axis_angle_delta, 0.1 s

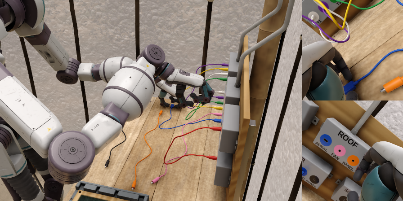R 731 -82 263, 29 -11 -95, 94 -16 30, 12, tips 24 35 133, 26 82 135, 9 54 92. L 663 317 -1, 9 9 -99, -97 24 -6, 14, tips 24 -34 132, 26 -83 135, 9 -54 93. Base. Camera 571 -1038 872, -1 85 -52, 100 2 0

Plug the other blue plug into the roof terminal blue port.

right position: 0.1 0.0 0.0; thumb: 0.0 0.0 0.0; index: 0.0 0.0 0.0; middle: 0.0 0.0 0.0
left position: 0.1 0.0 -0.4; rotation: 0.33 -0.94 0.13 0.2; gripper: 0.8; thumb: 0.0 -0.4 0.1; index: 0.0 0.5 0.0; middle: 0.0 0.0 0.0
base: 0.0 0.0 0.0
